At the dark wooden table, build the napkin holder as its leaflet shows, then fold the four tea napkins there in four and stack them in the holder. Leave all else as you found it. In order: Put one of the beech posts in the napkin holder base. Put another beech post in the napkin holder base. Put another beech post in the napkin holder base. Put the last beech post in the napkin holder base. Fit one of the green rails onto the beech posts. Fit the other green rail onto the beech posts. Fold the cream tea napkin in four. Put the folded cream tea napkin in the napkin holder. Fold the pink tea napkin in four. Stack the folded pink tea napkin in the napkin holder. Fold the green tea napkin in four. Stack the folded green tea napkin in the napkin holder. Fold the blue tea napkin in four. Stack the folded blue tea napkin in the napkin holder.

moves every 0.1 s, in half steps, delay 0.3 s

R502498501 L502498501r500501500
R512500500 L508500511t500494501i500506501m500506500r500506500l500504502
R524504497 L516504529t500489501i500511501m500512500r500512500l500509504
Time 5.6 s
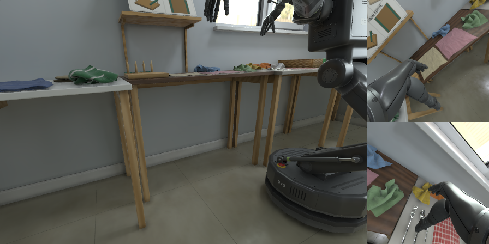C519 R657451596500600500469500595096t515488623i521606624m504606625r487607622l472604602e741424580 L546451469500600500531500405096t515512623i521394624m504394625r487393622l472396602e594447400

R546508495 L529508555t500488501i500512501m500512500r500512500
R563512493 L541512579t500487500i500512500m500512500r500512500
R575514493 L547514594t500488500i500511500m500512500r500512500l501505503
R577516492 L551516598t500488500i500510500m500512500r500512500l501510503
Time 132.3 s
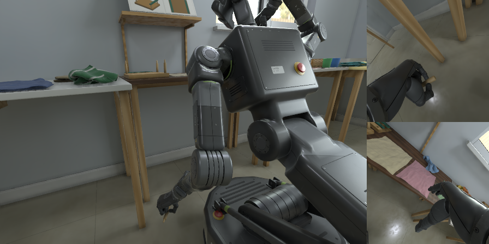C519 R606468508499600501459499591096t515488623i521606624m504606625r487607622l472604602e675469501 L480666411500600501598501482003t518466606i518442608m506456564r490458558l479459552e521565350

R501448498e499452493 L500450500e529456509
R501452498e502454492 L501452498e525456509
R499452497e501454489 L501452498e523454508
R498452499e501454489 L501454498e522456510
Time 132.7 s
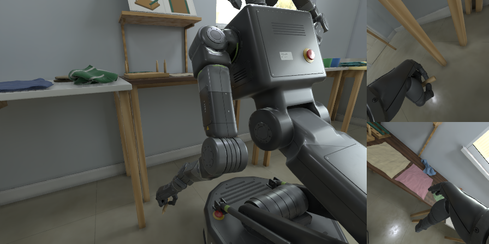C519 R606457507499600501459498591096t515488623i521606624m504606625r487607622l472604602e675459500 L479655412499600502598501482003t518466606i518442608m506456564r490458558l479459552e529556352

R498450499e500454491 L501450498e523456508
R497454501e501458489 L501454498e520456509
R497458501e501458489 L500458496e518456510
R497454501e501456489 L499454497e517456511
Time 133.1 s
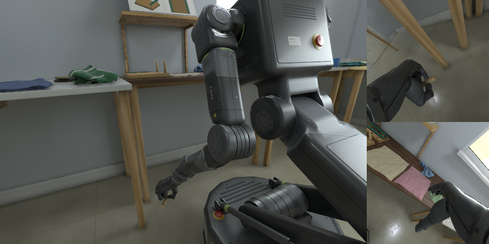C519 R606448507499600501459498591096t515488623i521606624m504606625r487607622l472604602e675450498 L479646412499600502598501482003t518466606i518442608m506456564r490458558l479459552e533548353

R497452501e500456491 L501452498e519454511
R497456501e500458491 L502454496e518456512
R498458504e498460492 L502458496498500499500e522456514
R498460504498500499500e497462494 L500458496e521456516
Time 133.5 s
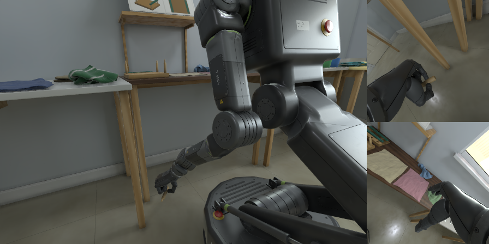C519 R606439507499600501459498591096t515488623i521606624m504606625r487607622l472604602e675442496 L480638411499600501598501482003t518466606i518442608m506456564r490458558l479459552e537539355

R498466504e498466495 L502464496498500499500e520458522
R495476504e498476495 L500474496e519464524
R495490504e497492501 L503490495498500499500e517480523
Le513494514
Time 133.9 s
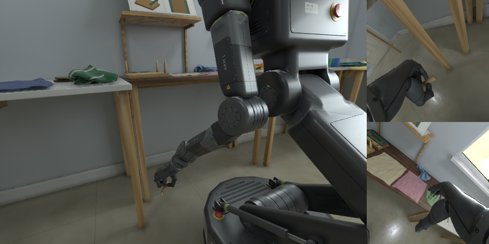C519 R606431508499600501459499591096t515488623i521606624m504606625r487607622l472604602e675434495 L480629411500600501598500482003t518466606i518442608m506456564r490458558l479459552e541531357

R497500501
hold
hold
hold
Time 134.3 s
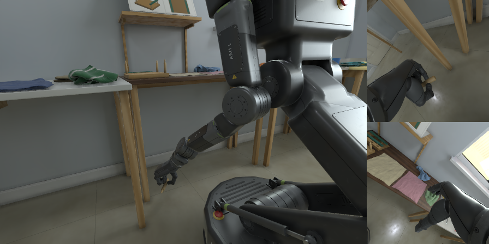C519 R605429509499600500459500591096t515488623i521606624m504606625r487607622l472604602e674431494 L481627410500600500598500482003t518466606i518442608m506456564r490458558l479459552e544526361

Rm500499500
Ri498500500m500488501r500494501l500499500
Ri496500500m500457488r500467498l502482507
Ri495500500m501443464r502439474l505451500
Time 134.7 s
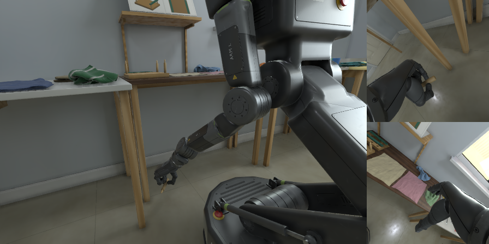C519 R605429509499600500459499591096t515488623i521606624m504606625r487607622l472604602e674432494 L480626410500600500598500482003t518466606i518442608m506456564r490458558l479459552e544526361

Rm502458455r502446453l507438474
Ri498500500m502482467r504472453l505458452
Rm501496486r502494474l503486463
Rm500498493r500499492l500502483
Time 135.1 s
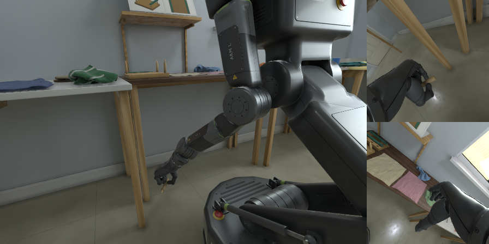C519 R605429509499600500459499591081t515488623i517606624m504561611r486568617l473581609e674431494 L480626410500600500598500482003t518466606i518442608m506456564r490458558l479459552e544526361

Rr500500495l501501494
R497498501498500499500t500505501i500495501m500500497 L500492504500502500500
R494500503t500510502i500490502 L500478513500506500500e488496475
R487504507500498500500t500512501i500488501e502494496 L502458526500512500500e474492456
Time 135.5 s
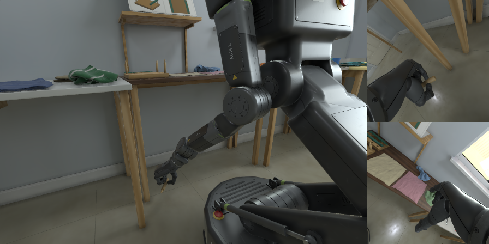C519 R605429509499600500459499591072t515488623i515605624m506544577r490540570l478539563e674431494 L480626410500600500598500482003t518466606i518442608m506456564r490458558l479459552e544526361

R484506509499496502500t500513500i500487500e506494494 L502438538500518500500e455488441
R481508510499496502500t500510500i500489500e506494494 L506424547500522500500e442484439
R480508512499496502500t500511500i500488500e501496498 L507418549501524498500e427484442
R479510514499496502500t500512500i500488500e500496500 L508416552501524498500e426484455
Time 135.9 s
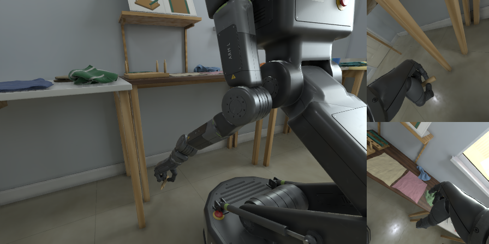C519 R604429509500600500459500591057t515497625i515595626m506544574r490540567l479539560e674431495 L480623412500600500598500478003t518466606i518442608m506456564r490458558l479459552e542526358

R479508514499496502500t500511500i500488500e500498500 L509418550501524498500e438486468
R479508514499496502500t500509500i500489500e500500500 L508416552500524500500
R479508514499496502500t500509500i500495500 L508416552500524500500
R479510514499496502500t500501499i500496499r500500499 L508416552500524500500
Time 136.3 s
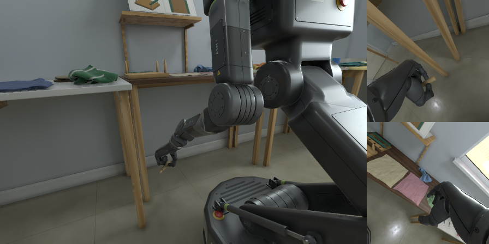C519 R601431511499600499456500590035t515512625i515579626m506544574r490540567l479539560e675430494 L482608421500600500593500464003t518466606i518442608m506456564r490458558l479459552e530523347

R480510512499496502500t501515497i502483496m500500498r500501498l500500498 L506416551501524498500
R480510512499496502500t500503500i500499500m500499500r500500499l499500500 L504416550501524498500
R480508512499494502500t501512498i501491498m500500499r500500499l500500499 L505414549500524500500
R479508514499494502500t499496501i498508502m500500501r500500501l500500501 L507414545500524500500e448496515
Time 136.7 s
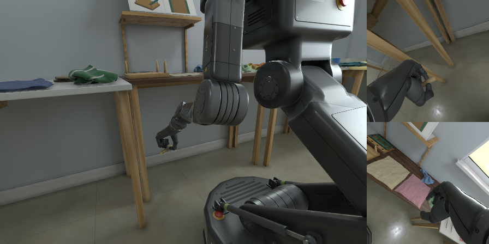C519 R597433514498600498454501589020t515522624i516570625m506544574r490540567l479539560e673430495 L484592431499600500587500450003t518466606i518442608m506456564r490458558l479459552e522521344

R479508514498496504500 L509412541500524500500e447494517
R480510512498496504500 L511412538500524500500e448494520
R480510512 L511410538500522500500e450496525
R480510512499496502500 L513410534501522498500e451496530
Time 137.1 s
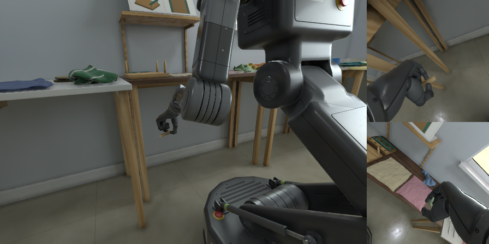C519 R593435516497600497451501587007t516531623i516562624m506543573r490540565l479539559e672431496 L485576440500600500578500437003t518466606i518442608m506456564r490458558l479459552e514521346

R482508513499496502500 L512410532499522497500
R480508512499496502500 L512408532500522500500
R480508512501496503500 L512406532500522500500t499497499i501504498
R480508512499496502500 L512408532500522500500
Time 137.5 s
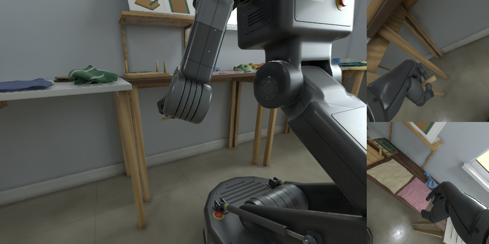C519 R589437519495600496449501586016t515525624i515568626m506544574r490540566l478539559e670432497 L487559448500600500567500426003t518466606i518442608m506456564r490458558l479459552e504520350

R482508513499496502500 L512406532500522500500
R482508513499496502500 L513408530500522500500
R481510510499496502500 L515406531501522498500
R481510510499494502500 L513408530501522498500
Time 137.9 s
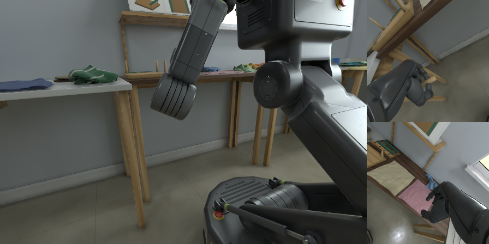C519 R586439521494600495446501584016t515525624i515569626m506544574r490540566l478539559e668434499 L490542454500600500556500417003t517466606i519442608m506456564r490458558l479459552e496519359

R481508510 L512406532500522500500
R481508510499496502500 L514408533500524500500
R481508510498496504500 L517408536500526500500e460470599
R479508509498496504500 L518418537502526501500e452458583
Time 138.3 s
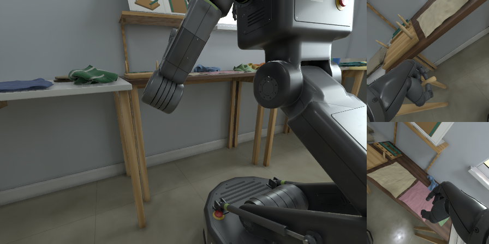C519 R582441524493600494444501583016t515525624i515569626m506544574r490540566l478539559e665435500 L492525460500600500543500410003t517466606i519442608m506456564r490458558l479459552e488518372

R479508509501496503500 L517432536505528503500e454454559
R480508507501496503500 L517448532511530506500e467466535
R481508506499496502500 L515460526514530508500e483480518
R481508506499496502500 L516466525516530509500
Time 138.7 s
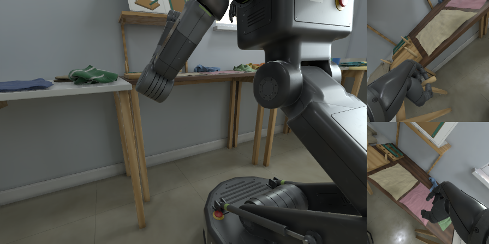C519 R578443526492599492441501581016t515525624i515569626m506544574r490540566l478539559e663436501 L495508467499600500528501404003t517466606i519442608m506456564r490458558l479459552e480513390

R478508506499494502500 L516470525515530510500
R478510506 L515474526517530511500
R478508506498496504500 L515476526517530511500
R479508505498496504500 L515476526516530509500
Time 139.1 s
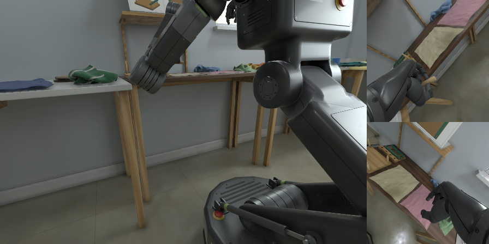C519 R574445528491599492439501579016t515525624i515569626m506544574r490540566l478539559e661437502 L498500473495600508509509401003t517466606i519442608m506456564r490458558l479459552e475508395

R477508504498496504500 L515476526516530509500
R480510503499496502500 L515480526516528509500
R477508504498496504500 L515480526518528510500
R477508504498494504500 L515480526517530511500
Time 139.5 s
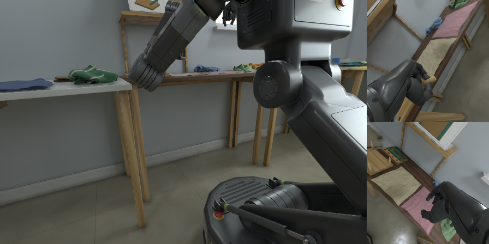C519 R570447529490599490437501577016t515525624i515569626m506544574r490540566l478539559e658438503 L500495479491598520488518403003t517466606i519442608m506456564r490458558l479459552e474506396

R477508504 L515480526517530511500
R478510502497496501500 L515480526515530510500
R478510499496496503500 L515482526516530509500
R478508499 L515482526516530509500
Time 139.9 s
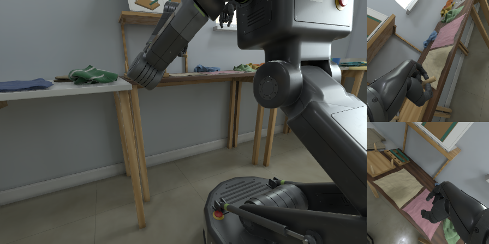C519 R565449530488599489434501575016t515525624i515569626m506544574r490540566l478539559e655439505 L503491485489594532468527409003t517466606i519442608m506456564r490458558l479459552e473505398

R479508500498496504500 L515484526516530509500
R478508499498496504500 L516484525517530511500
R478508499498496504500 L514486524517530511500t501497499
R478508499498496504500 L514488524518530510500
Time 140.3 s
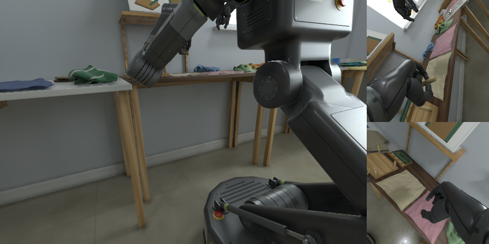C519 R561451531487598486432502574016t515525624i515569626m506544574r490540566l478539559e652441505 L506488490490590542449532420003t517466606i519442608m506456564r490458558l479459552e472503399

R478508499499496502500 L513490526516530509500
R478510499497496501500 L513492526516530509500
R478508499499496502500 L514492524518528510500e507500517
R478508499498496504500 L514494524518528510500e510504515
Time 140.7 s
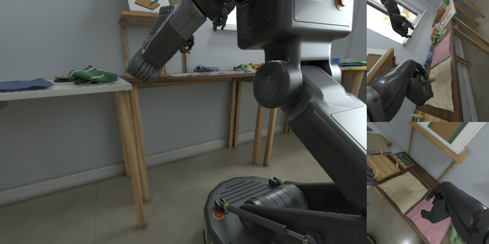C519 R557453531486598485430501572016t515525624i515569626m506544574r490540566l478539559e649442506 L509486496494584553432536436003t517467607i519442608m506456564r490458558l479459552e472502401

R478508499498496504500 L515496522519528511500e510504515
R479508497496496503500 L513498523519528511500
R478510499496496503500 L514500521520528509500
R478508499498496504500 L513500523520528509500
